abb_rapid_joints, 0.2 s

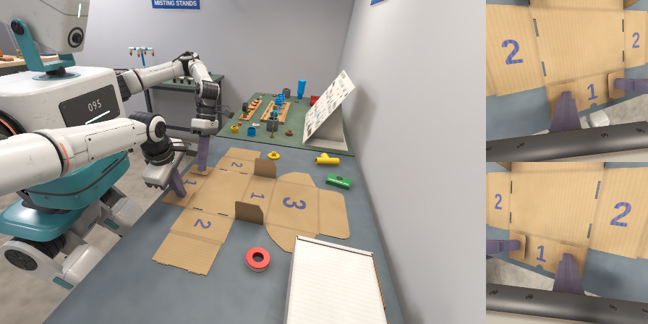R joints 108 39 -106 121 -79 59 -92, 378 -45 821, 6 34 -94, -14 -93 -34, 0. L joints 107 46 -106 113 -69 66 -126, 400 103 821, -5 -34 -94, -13 -93 34, 0. Torso joints 215. Base. Camera 612 -553 1255, -9 85 -52, 99 12 3
T_ROB_R: MoveAbsJ [108.4,38.6,-105.5,121.4,-79.3,59.3,-91.9], vmax, fine, tool0;
T_ROB_R: g_MoveTo 0.0;
T_ROB_L: MoveAbsJ [107.0,46.1,-106.0,113.4,-68.6,65.8,-126.5], vmax, fine, tool0;
T_ROB_L: g_MoveTo 0.0;
Set_torso [215.2];
Set_base [0.0,0.0,0.0];

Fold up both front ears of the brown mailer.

T_ROB_R: MoveAbsJ [108.9,39.3,-105.0,121.6,-78.2,60.1,-92.5], vmax, fine, tool0;
T_ROB_R: g_MoveTo 0.2;
T_ROB_L: MoveAbsJ [107.4,46.7,-105.6,113.4,-68.0,66.6,-126.9], vmax, fine, tool0;
T_ROB_L: g_MoveTo 0.3;
Set_base [0.1,0.0,0.0];
